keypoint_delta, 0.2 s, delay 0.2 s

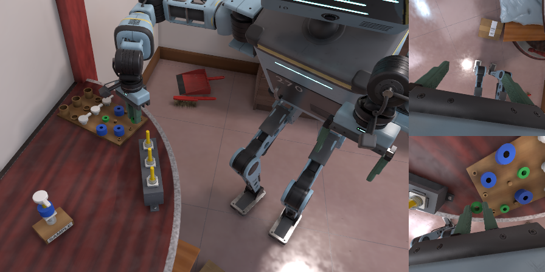R -168 722 799, 0 100 0, -74 0 67, 23. L 349 507 465, 0 100 0, -77 0 63, 110. Base. Camera 805, 6 70 71, 100 -9 0

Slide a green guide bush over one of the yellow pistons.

R533440407489501510509500491 L500500500 B500500500
